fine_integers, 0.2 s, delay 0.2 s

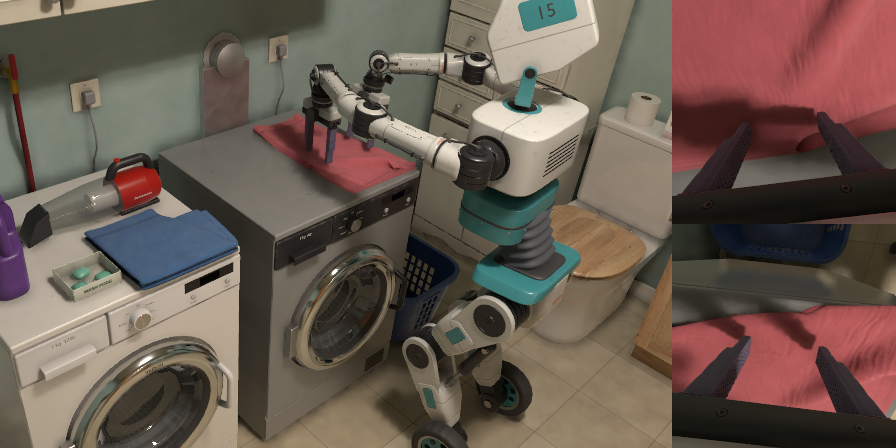R 611 -43 889, 2 17 -98, -99 13 1, 86. L 631 135 887, -1 0 -100, -99 13 1, 86. Base. Camera -642 1626 1937, 52 -65 -56, -75 -66 8
61078,-4316,88895,-19887,22571,1803,8584,63133,13453,88688,20718,-23518,-85,8563,0,0,0

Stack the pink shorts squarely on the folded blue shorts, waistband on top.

61138,-4270,86994,-19886,22573,1804,8584,63343,13393,86804,20763,-23553,-30,8562,1,-1,-1
